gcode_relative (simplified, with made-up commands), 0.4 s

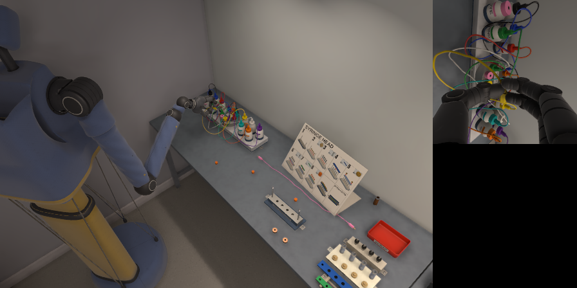R 714 -577 206, 67 -45 -60, 50 -33 80, 0, tips 0 -13 161, 15 3 158, -15 12 161. Base. Camera -769 -1079 1402, 67 23 -70, 23 -97 -10

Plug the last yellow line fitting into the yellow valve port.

G91 G1 X4.8 Y-20.0 Z9.0 A13.3 B-15.0 C-13.5 S0.3
